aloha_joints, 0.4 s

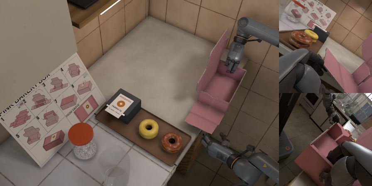R joints 33 28 -17 64 76 -97 -104, 551 -224 946, 4 11 -99, -43 90 8, 3, tips 18 39 121, 25 60 124, 6 58 122, -14 43 56. L joints -47 4 -26 111 30 10 38, 359 121 924, 65 -67 -35, -72 -70 0, 45, tips 17 -16 124, 26 -77 125, 6 -78 125, -13 -40 67. Torso joints 850. Base. Camera 87 783 1995, 48 -41 -78, -65 -76 1
[-0.817, 0.078, -0.456, 1.931, 0.532, 0.168, 0.662, 0.47, 0.017, -0.016, 0.124, 0.026, -0.077, 0.125, 0.006, -0.078, 0.125, -0.013, -0.040, 0.067, 0.569, 0.485, -0.288, 1.110, 1.329, -1.685, -1.812, 0.03, 0.018, 0.039, 0.121, 0.025, 0.060, 0.124, 0.006, 0.058, 0.122, -0.014, 0.043, 0.056, 0.850, 0.000, 0.000, 0.000]

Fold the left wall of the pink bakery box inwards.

[-0.799, 0.074, -0.453, 2.128, 0.427, -0.129, 0.625, 0.54, 0.017, -0.012, 0.123, 0.026, -0.082, 0.125, 0.006, -0.081, 0.125, -0.013, -0.040, 0.067, 0.577, 0.475, -0.299, 1.070, 1.321, -1.671, -1.832, 0.00, 0.021, 0.062, 0.110, 0.024, 0.044, 0.118, 0.006, 0.048, 0.118, -0.013, 0.043, 0.056, 0.849, 0.000, 0.000, -0.001]
